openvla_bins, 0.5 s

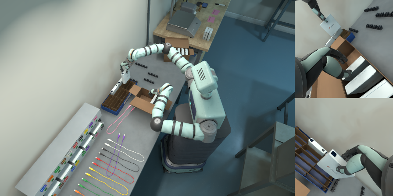R -182 -215 1541, 6 70 71, -90 -27 34, 18, tips 13 24 105, 20 54 106, 5 55 105. L 53 -9 1505, -3 58 82, 88 40 -25, 28, tips 13 -19 104, 20 -59 105, 6 -60 105. Base. Camera 1348, 3 -58 -81

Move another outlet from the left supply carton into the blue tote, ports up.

128 129 129 127 129 128 9 129 128 128 128 128 128 128 128 128 129 129 131 126 127 128 89 128 128 128 128 128 128 128 128 128 128 128 128
